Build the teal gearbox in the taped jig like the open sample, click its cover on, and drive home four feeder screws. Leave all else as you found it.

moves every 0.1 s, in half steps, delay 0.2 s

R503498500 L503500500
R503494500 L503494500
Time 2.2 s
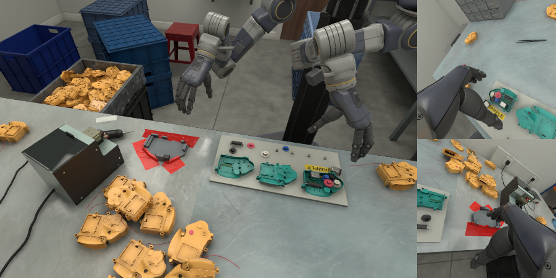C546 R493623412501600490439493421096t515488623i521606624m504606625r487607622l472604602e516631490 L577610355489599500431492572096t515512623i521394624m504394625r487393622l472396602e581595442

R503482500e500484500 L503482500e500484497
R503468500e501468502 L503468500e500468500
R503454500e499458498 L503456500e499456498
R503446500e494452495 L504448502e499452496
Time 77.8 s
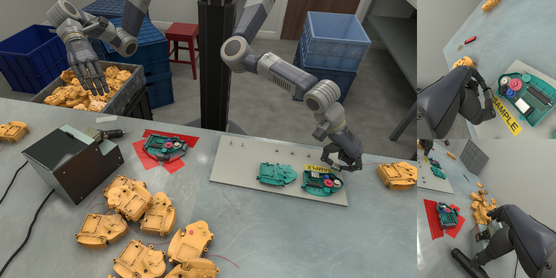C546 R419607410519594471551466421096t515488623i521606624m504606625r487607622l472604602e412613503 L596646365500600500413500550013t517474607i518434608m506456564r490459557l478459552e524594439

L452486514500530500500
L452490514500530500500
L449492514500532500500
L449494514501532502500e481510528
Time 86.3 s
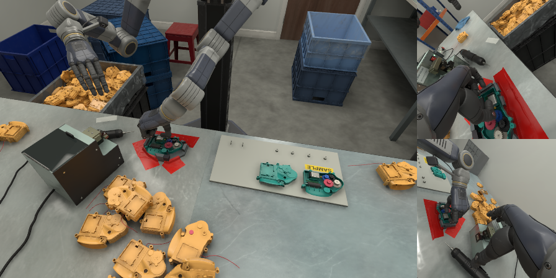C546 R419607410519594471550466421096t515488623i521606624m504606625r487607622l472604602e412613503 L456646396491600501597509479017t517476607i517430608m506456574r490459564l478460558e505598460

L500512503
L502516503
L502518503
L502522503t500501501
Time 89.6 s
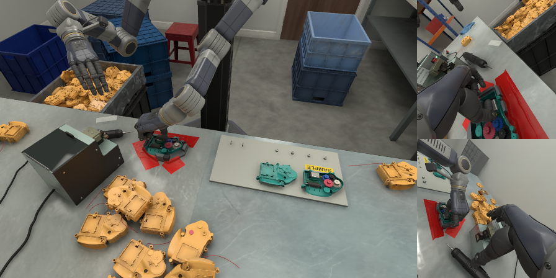C546 R419606411519594471550466421096t515488623i521606624m504606625r487607622l472604602e412613502 L453648396485599502597515479018t517476605i517430608m506456574r490460566l479461560e506598458

L520454498501492502500e490496510
L533446494501484502500t500496500
L545460491502478499500t500494500
L551476486503472498500t500494500
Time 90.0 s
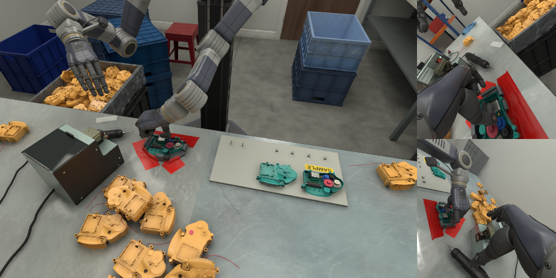C546 R419607410519594472551466421096t515488623i521606624m504606625r487607622l472604602e412613502 L455643396485599503597515482024t517483607i517430608m506456574r490460566l479461560e505598460

L556486483503470498500
L559490480502468499500
L561492482502468499500
L561492482503468498500e504508509
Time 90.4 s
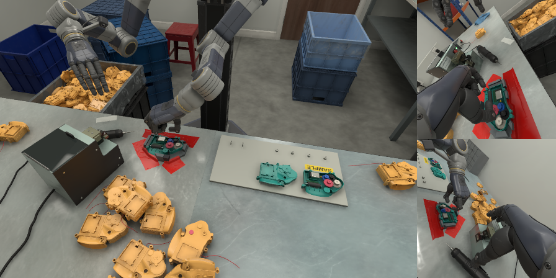C546 R419606410519594471550466421096t515488623i521606624m504606625r487607622l472604602e412613502 L466637393486599501599514502018t517477607i517430608m506456574r490460566l479461560e505600464

L563496482502466496500e503506508
L564498480500464497500e506508508
L566498479503464498500
L568498479503464498500
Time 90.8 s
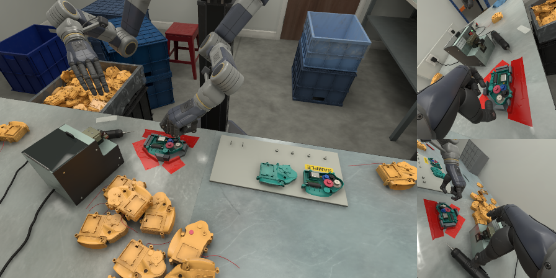C546 R419606410519594471550466421096t515488623i521606624m504606625r487607622l472604602e412613502 L480636388487599499595512527018t517476607i517430608m506456574r490460566l479461560e507603466

L568500479502464496500
L567500480502464496500
L567498480500464497500e502500499
L567500480502464499500
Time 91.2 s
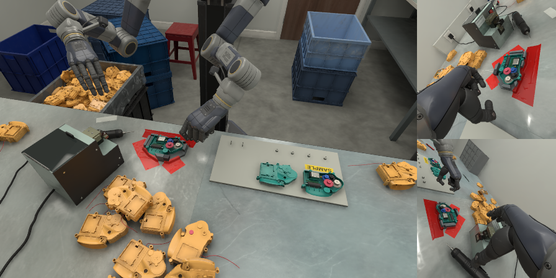C546 R419607410519594471550466421096t515488623i521606624m504606625r487607622l472604602e412613503 L494635383489599498584510553018t517476607i517430608m506456574r490460566l479461560e509605467

L566500479503464498500
L568500479502464496500
L568498479500462497500
L567498480500462497500e496492488
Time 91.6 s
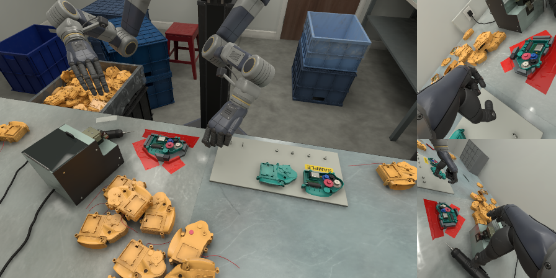C546 R419607410519594471550466421096t515488623i521606624m504606625r487607622l472604602e412613503 L509635378492600498566507575018t517476607i517430608m506456574r490460566l479461560e510605467

L567498480502464496500
L566500479503464498500
L566500479503464498500
L567500480500464497500
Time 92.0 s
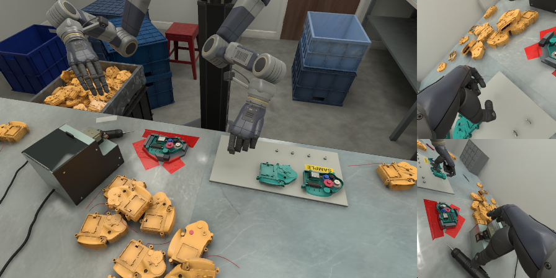C546 R419607410519594471550466421096t515488623i521606624m504606625r487607622l472604602e412613503 L524635373495600497542505590018t517476607i517430608m506456574r490460566l479461560e510604464

L567500480500464497500e500488478
L566502479502464496500
L566504479502464496500
L564504480500466497500
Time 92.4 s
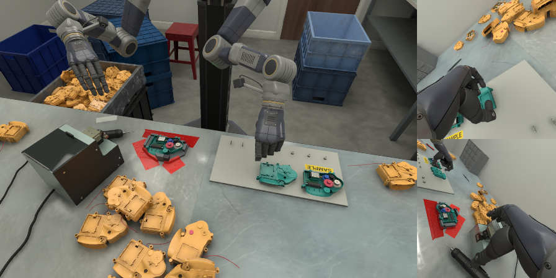C546 R419607410519594471550466421096t515488623i521606624m504606625r487607622l472604602e412613503 L539635368497600497516503599018t517476607i517430608m506456574r490460566l479461560e510602460

L558506481502468499500
L550510484502472499500
L541512489500478497500e505488482
L531514493500484497500
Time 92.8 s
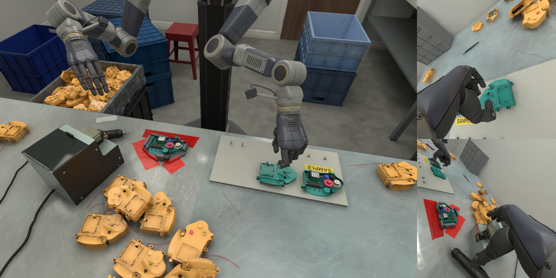C546 R419607410519594471550466421096t515488623i521606624m504606625r487607622l472604602e412613503 L552637363499600499489501599018t517476607i517430608m506456574r490460566l479461560e512600454

L519514496502488499500
L510512498
hold
L501500502499500498500
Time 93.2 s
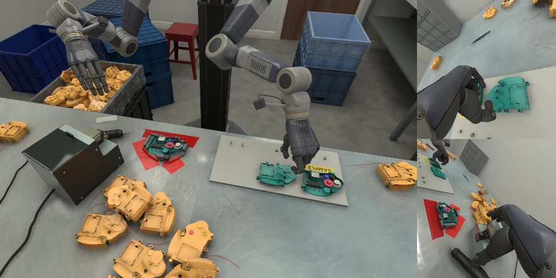C546 R419607410519594471550466421096t515488623i521606624m504606625r487607622l472604602e412613503 L559640361500600500476500597018t517476607i517430608m506456574r490460566l479461560e513598451

hold
hold
hold
L501500502
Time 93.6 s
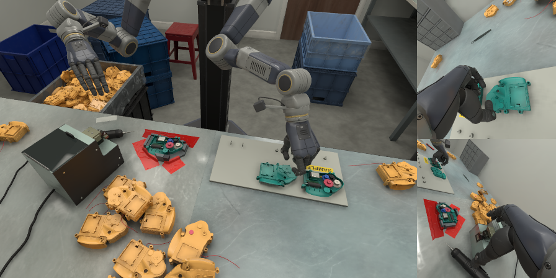C546 R419607410519594471550466421096t515488623i521606624m504606625r487607622l472604602e412613503 L560641361501600500475500597018t517476607i517430608m506456574r490460566l479461560e513599451

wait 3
L501500502t501502504i499497506m500500505
Lt501511513i500485515m499495523
Lt500524517i501472516m498477542
Lt499531511i504470509m497446543
Lt499523503i506484502m499449527
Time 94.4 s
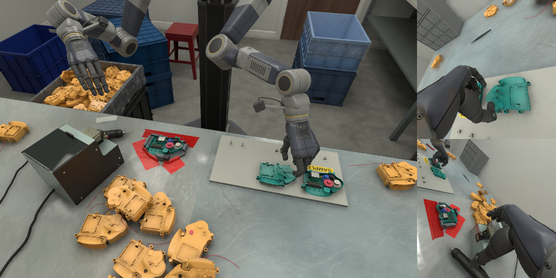C546 R419607410519594471550466421096t515488623i521606624m504606625r487607622l472604602e412613503 L560641361501600500475500597030t518483616i516419620m506455590r490460566l479461560e513599451

Lt498512499i506493499m503464507
Lt498505499m503483500
hold
Li500499500
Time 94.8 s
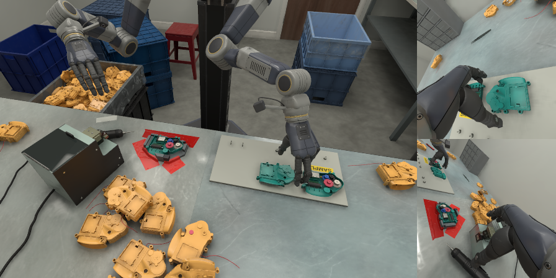C546 R419607410519594471550466421096t515488623i521606624m504606625r487607622l472604602e412613503 L560641361501600500475500597096t516510623i523396624m505400626r490460566l479461560e513599451

hold
hold
L501500502t500498501m500501500
L501504502t500486501i500509501m500509500
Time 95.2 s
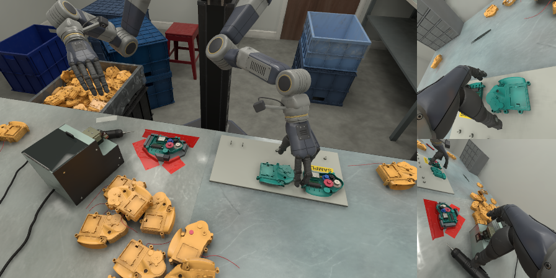C546 R419607410519594471550466421096t515488623i521606624m504606625r487607622l472604602e412613503 L560641361501600500475500597096t515512623i524394624m506394626r490460566l479461560e513599451

L502510503500500503500t500485501i500512501m500512500
L502516503i500513501m500511500
L502520503t501502501i500499500m500499500
L502520503t501488499i500514500m500515500
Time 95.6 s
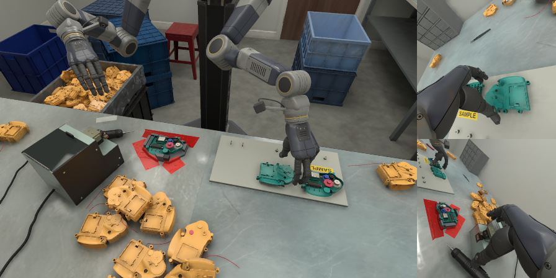C546 R419607410519594471550466421096t515488623i521606624m504606625r487607622l472604602e412613503 L560642361500600500475500597081t514500624i524405625m506404626r490460566l479461560e514599451

L503518500t500498498i500505499m500506499
L501516502t500499498i500502499m500503499
L501512502t500505499
L501508502
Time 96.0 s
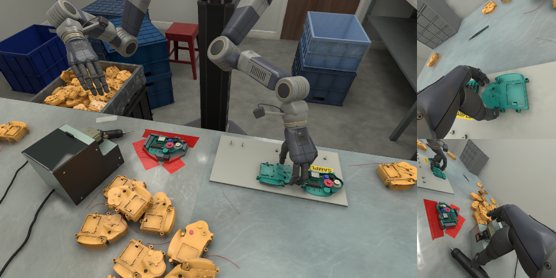C546 R419607410519594471550466421096t515488623i521606624m504606625r487607622l472604602e412613503 L560647361500600500475500597064t515492625i524414625m506414625r490460566l479461560e515601452

L501506502
hold
L501500502
hold
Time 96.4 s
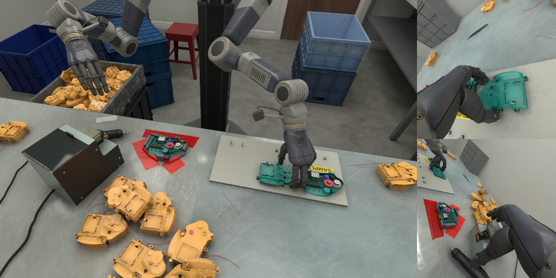C546 R419607410519594471550466421096t515488623i521606624m504606625r487607622l472604602e412613503 L560649361500600500475500597072t515497624i524410625m506410625r490460566l479461560e515601453

hold
Lt500495500i500506500m500505500
hold
Lt500495500i500506500m500505500
Lt500496500i500506500m500505500
Lt500496500i500505500m500505500
Lt500501500i500500501m500505500
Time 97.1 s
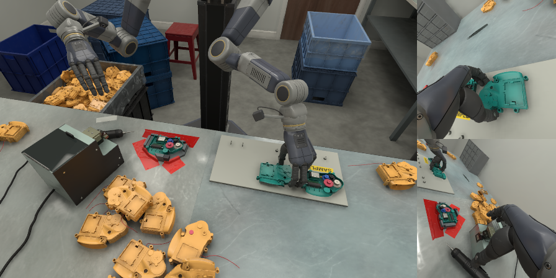C546 R419607410519594471550466421096t515488623i521606624m504606625r487607622l472604602e412613503 L560649361500600500475500597062t515492624i524416625m506414625r490460566l479461560e515601453

Lt500501500i500499500m500505500
Lm500504500
Lm500504501
Lm500504500
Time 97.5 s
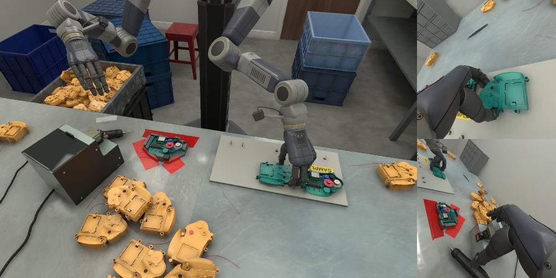C546 R419607410519594471550466421096t515488623i521606624m504606625r487607622l472604602e412613503 L560649361500600500475500597059t515492624i524417626m506421625r490460566l479461560e515601453

Lm500505500
Lm500502500
Lt500491500i500504500m500502499l500500499
Lt501483499i499508500m500505499r500500497l500500497
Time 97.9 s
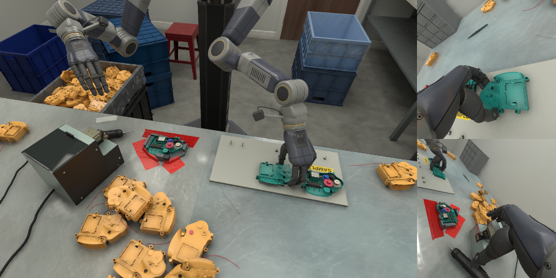C546 R419607410519594471550466421096t515488623i521606624m504606625r487607622l472604602e412613503 L560649361500600500475500597057t515493624i524417625m506425625r490460566l479461560e515601453

Lt501477497i499510499m500509497l501500497
Lt501480497r500500497
Lt501479497i499512499m500512497r500500497l501499497
hold
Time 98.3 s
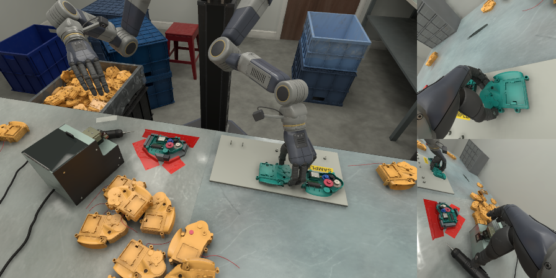C546 R419607410519594471550466421096t515488623i521606624m504606625r487607622l472604602e412613503 L560649361500600500475500597053t515489624i523418625m506425625r490460563l479461557e515601453

Lr500500497l500500498
Lm499512497r500500497l500500498
hold
L500490503
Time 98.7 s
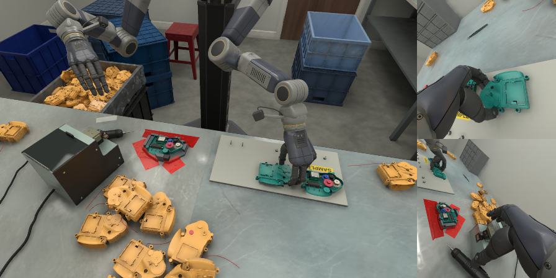C546 R419607410519594471550466421096t515488623i521606624m504606625r487607622l472604602e412613503 L560649361500600500475500597052t515489624i523419625m507426625r490460560l479460554e515601453

L500474503m500511497r500499498l500499498
L485458506
L461452515e469486512
L440454522i500511499r499499499l500499499e460488526
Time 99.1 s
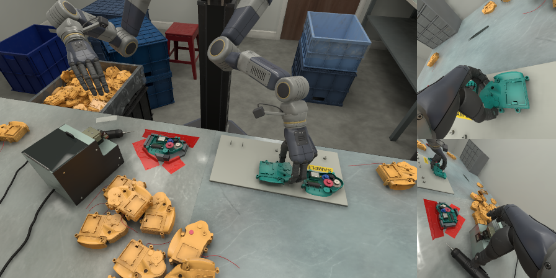C546 R419607410519594471550466421096t515488623i521606624m504606625r487607622l472604602e412613503 L559645361500600500475500597052t515489624i523419625m506426625r490460557l479460552e515601453

L422464528e460494540
L413476532500500503500e462498551
L408484533r500498500e465498554
L406490534e469498556
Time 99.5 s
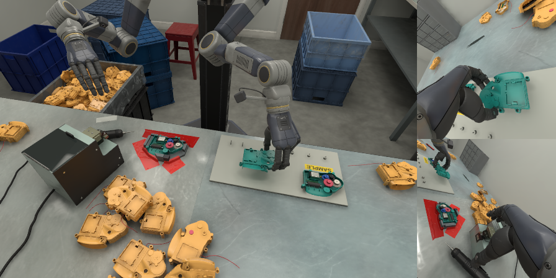C546 R419607410519594471550466421096t515488623i521606624m504606625r487607622l472604602e412613503 L544636366499600499475501597052t515489624i524419625m507426625r490459556l478459551e507599459

L404494533501500502500e473498556
L402498534e476496553
L402498534500500503500e478494552
L402498534
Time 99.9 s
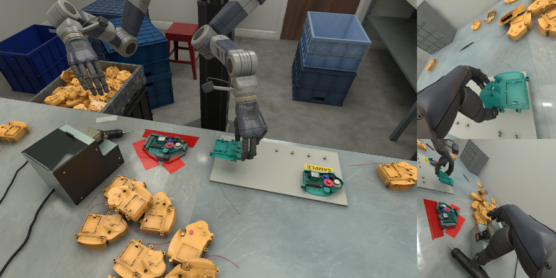C546 R419607410519594471550466421096t515488623i521606624m504606625r487607622l472604602e412613503 L523635374498600499475501597052t515489624i524419625m507426625r490457556l478458551e500599472

L402500534
L402502534501502502500
L402502534e485488535
L406506534500500503500e486486529
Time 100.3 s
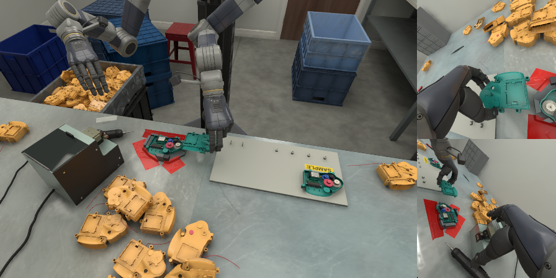C546 R419607410519594471550466421096t515488623i521606624m504606625r487607622l472604602e412613503 L500635381497600498475501597052t515489624i524419625m507426625r490457556l478458551e496598483

L415508532500500503500e492490523
L428510526e496494515
L445514519e496496508
L463518514500500503500
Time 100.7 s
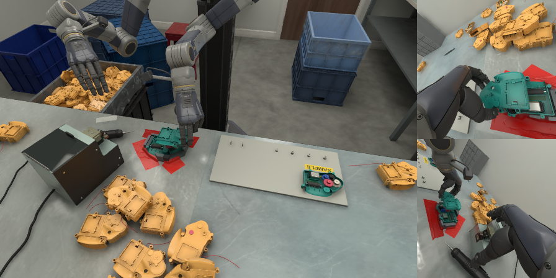C546 R419607410519594471550466421096t515488623i521606624m504606625r487607622l472604602e412613503 L480636388496600498476501597052t515489624i524419625m507426625r490457556l478458551e494596490

L483520507
L496516505
hold
hold
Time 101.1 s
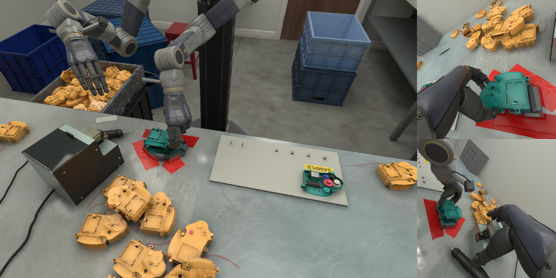C546 R419607410519594471550466421096t515488623i521606624m504606625r487607622l472604602e412613502 L473641390495600498475501597052t515489624i524419625m507426625r490457556l478458551e494596492

L503498500
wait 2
L506504501
L507510500
L506512501
L504512502
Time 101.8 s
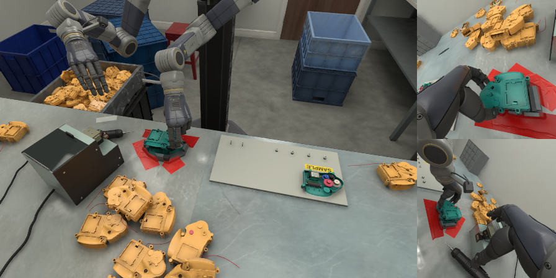C546 R419607410519594471550466421096t515488623i521606624m504606625r487607622l472604602e412613502 L473641390495600498476501597052t515489624i524419625m507426625r490457556l478458551e494597492

L503510500
L503508500
L503504500
hold
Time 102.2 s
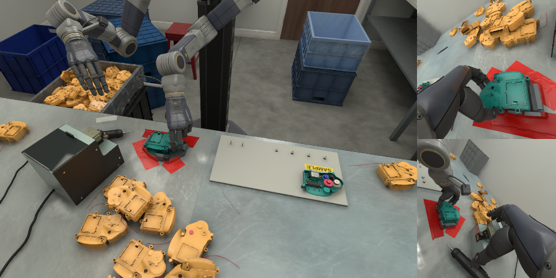C546 R419607410519594471550466421096t515488623i521606624m504606625r487607622l472604602e412613502 L473644390495600498476500597052t515489624i524419625m507426625r490457556l478458551e495598492

hold
R499504498501502502500t500508501i500492501m500492500r500492500l500494503 Lt500489500i499506500m500505499
R495508496501504502500t500512501i500488501m500488500r500488500l500491505 Lt499500500i500501500m500501500
R492512496501504502500t500512501i500487501m500488500r500488500 Lt500501500i500498500m500499500
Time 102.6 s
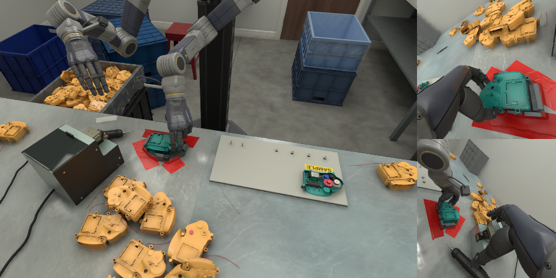C546 R418607410518594471550466421096t515488623i521605624m504606625r487606622l472604602e412613502 L473645390495600498476501597052t515489624i524419625m507426625r490457556l478458551e495598492

R489514495502506503500t500512500i500489500m500488500r500488500l501494503 L502496503t500502500i500497500m500497500
R487518492504508502500t500512500i500489500m500488500r500488500l501491503 L502484503t500503500i500496500m500496500
R486522490504508502500t500501500i500501500m500499500r500494500l501493502 L503468500500502500500t500504500i500495500m500490500r500501502l500501501
R483524490505510504500t501517499i500493500m500496500r500495500l500492501e495496503 L503462500500508500500t500501500i500497500m500491500r500500504l501502505
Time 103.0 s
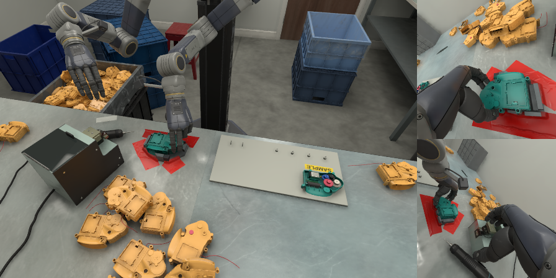C546 R416610409516595472547468418070t515504624i521588626m504590625r488590622l472594607e413613503 L473644390495600498475500597057t515492624i524417626m507423625r490457556l478458551e495598492

R479526488506512505500t500503500i500497500m500496500r500497500l499501499 L504466499499516498500t500499500i500499500r500501504l500501504
R476530487506512505500t500503500i500497500m500495500l499502499 L506478498497530500500l500501503
R477534484505512504500t500507499i500496499m500497499l499502498 L509492499498542501500r500503504l500501504e506508501
R477534484505512504500t500499500i500499500m500498500l499502499 L512500499498550501500t500499500r500502504l501501504
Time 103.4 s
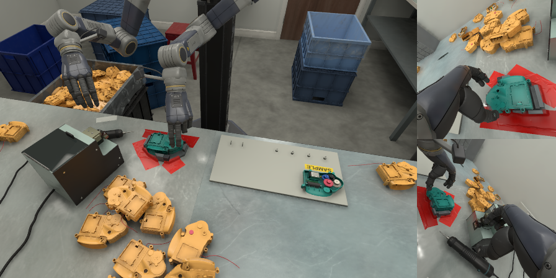C546 R411616406511596476541473413054t515514624i521583626m504584625r488583622l473583611e412613503 L474637390495600498485501599065t515494624i524413626m507414625r490458560l478460555e494596492

R475534486506512505500m500499500l499502499 L513502498497554500500r500501504l501500504
R477532484506512505500i500501500l500500499 L512502496497556500500
R481530487505512504500 L512502496497556500500r500500502
R482528488505510504500 L513502498497558500500r500500501
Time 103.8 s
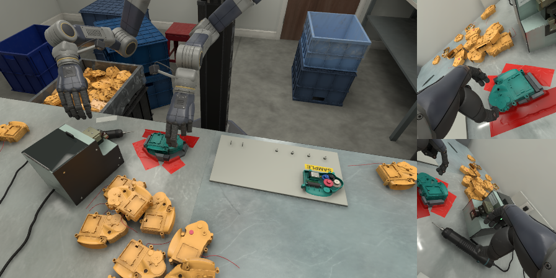C546 R405624403506598480534479408053t515514624i521582626m504582625r488583622l472585610e412613502 L476637389495600499523503597064t515493624i524413626m507414625r490460565l479461559e497600491

R484526491503508505500 L513502498498558501500
R487524492502508503500 L510502498498556501500e512504455
R491522494502506503500 L510502498497556500500e508498453
R493520497501504502500 L510502498497558500500e509496447
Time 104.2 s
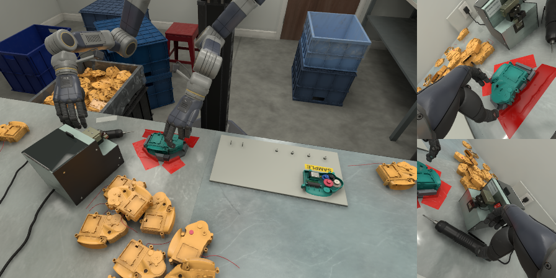C546 R400631400502598483528483405054t515513624i521581625m504582625r488583622l473584609e412612501 L478638388495600499562504578064t515493624i524413626m507414625r490460566l479461560e502604484

R497518500 L512502499498556501500e511494443
R500516500 L513502498498556501500e511490443
R501512502 L512500496498554501500e511486443
R501508502 L510500498497548500500e512484448
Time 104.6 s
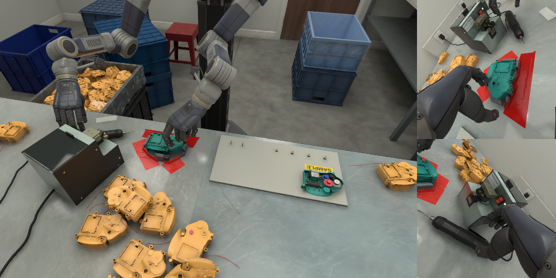C546 R399636399501599484525484405054t515513624i521581625m504582625r488583622l473584609e413613501 L480639388495600500589505545064t515493624i524413626m507414625r490460566l479461560e505604473

R501506502 L509502499497542500500
L507502500498534501500
L507500500498524501500
L506498501500520500500
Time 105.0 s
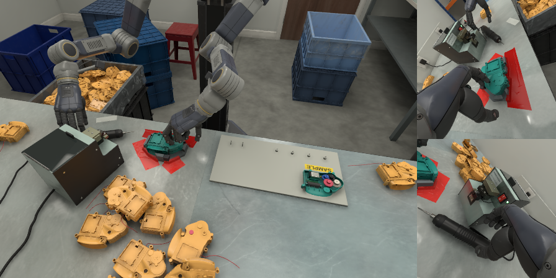C546 R399638399501599484525484405054t515513624i521581625m504582625r488583622l473584609e414613501 L482639387495600500599505511064t515493624i524413626m507414625r490460566l479461560e507601462

L506500501500518500500
hold
hold
hold
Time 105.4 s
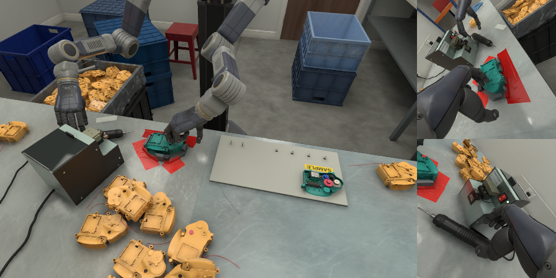C546 R399638399501599484525484405054t515513624i521581625m504582625r488583622l473584609e414613501 L483640387495600500600505496064t515493624i524413626m507414625r490460566l479461560e509599457

Lt505497501i500497499m500499500
Lt531481499i501482496m500488501r500501505l500500501
Lt552457487i501466490m499472500r498491535l500500514
Lt549436468i502457480m498451490r493448553l493479540
Lt518428455i501468481m498452481r492404530l483436536
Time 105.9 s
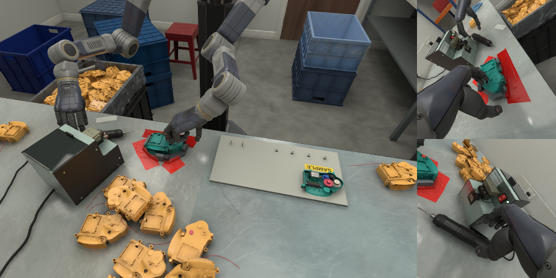C546 R399638399501599484525484405054t515513624i521581625m504582625r488583622l473584609e414613501 L483640387495600500600505496064t535483625i525402624m507407626r490461570l479461561e509599457

Lt489442461i501478482m498465479r494412500l478421510
Lt485469478r499451482l486444490
Lt490490494i501496497m500495495r501486490l496484492
Lt496504507i501507507m500524516r501506504l500499499
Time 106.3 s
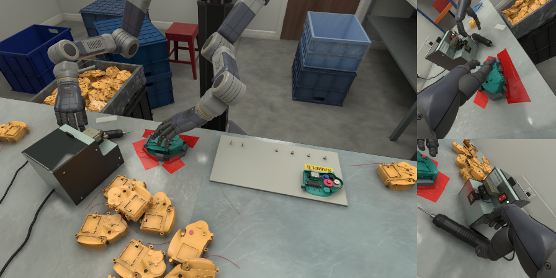C546 R399638399501599484525484405054t515513624i521581625m504582625r488583622l473584609e414613501 L483640387495600500600505496032t566403577i526361601m504351607r482368609l460392598e509599457

Lt492512515i502515514m501580517r503554517l503523511
Lt484517517i502526519m501606477r506594490l513562503
Lt477517512m501578441r507585450l518573474
Lt482511505i501513507r503544443l513550452
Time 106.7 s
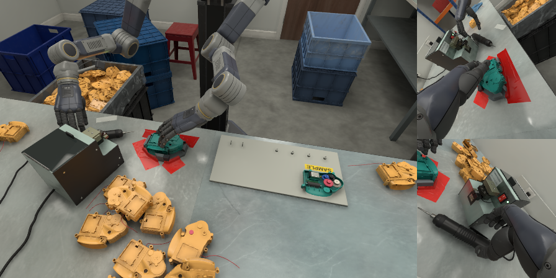C546 R399638399501599484525484405054t515513624i521581625m504582625r488583622l473584609e414613501 L483640387495600500600505496004t555406586i528369609m505406626r485397620l461399601e509599457

Lt490504500i500508503l507516463
Lt497502499m500500494l503501485
Lt499503501m500500498r500499494l501499495
L501506502t500503501l501499496
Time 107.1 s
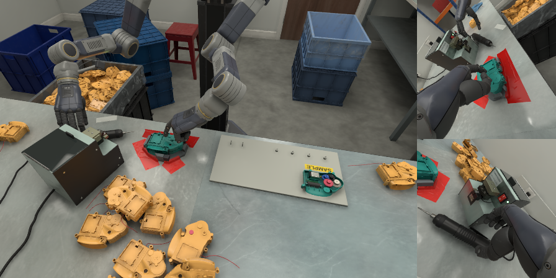C546 R399638399501599484525484405054t515513624i521581625m504582625r488583622l473584609e414613501 L483640387495600500600505496000t534418594i529389620m505460566r490463563l477463559e509599457

L501518502t499502501r500500498l500500498
L501524502r500500499l500500498
L503522500l500500499
L503520500
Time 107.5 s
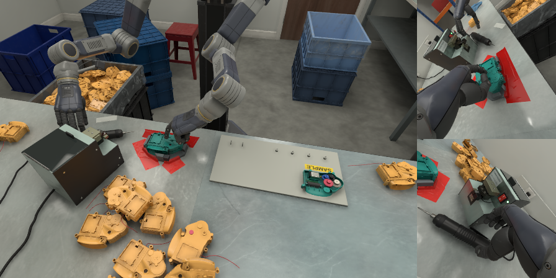C546 R399638399501599484525484405054t515513624i521581625m504582625r488583622l473584609e414613501 L482642387495600500600505496000t533422594i529390621m505460564r490463559l478463555e510600457

L501518502
L502522503
L502528503i499502501
L502532503499500496500i499502502
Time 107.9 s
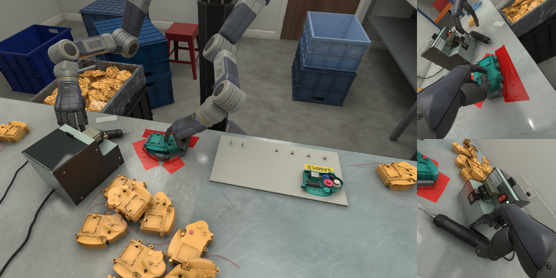C546 R399638399501599483525484405054t515513624i521581625m504582625r488583622l473584609e414613501 L482645386493600500600507496000t532422595i529387619m505460564r490463559l478463554e511601457

L501534504i499503502
L499534506i498505503
Li498507504
Li498509504
